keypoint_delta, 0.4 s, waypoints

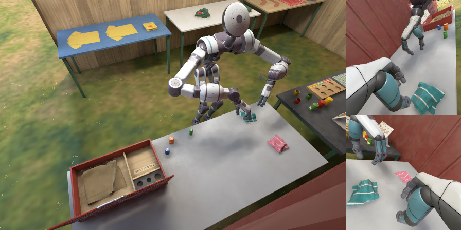R 583 1187 940, 6 100 4, 86 -3 -50, 41, tips 21 27 153, 30 88 155, 6 89 155. L 773 1174 1076, -7 100 -7, 32 9 94, 42, tips 21 -27 153, 30 -89 155, 6 -89 154. Base. Camera 1369, 0 78 62, 100 0 0

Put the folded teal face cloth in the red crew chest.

R551526530486499473493502520t500501500i500500501m500499500 L452527531533501479475499506t500500500i500501500m500499500
